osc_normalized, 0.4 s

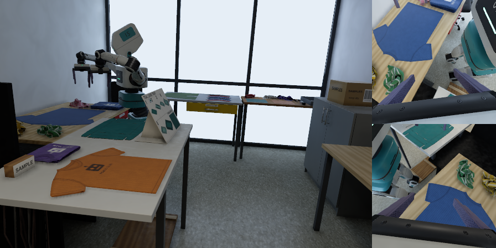R 401 -218 231, 0 50 -87, 100 0 0, 128. L 338 140 241, 0 -42 -91, -100 0 0, 128. Base. Camera 706 2278 480, -46 -86 -24, -89 46 4

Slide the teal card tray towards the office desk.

[0.000, 0.000, 0.000, 0.000, 0.000, 0.000, -1.00, 0.001, 0.005, 0.000, 0.000, 0.000, 0.000, -1.00, 0.000, 0.000, 0.365]
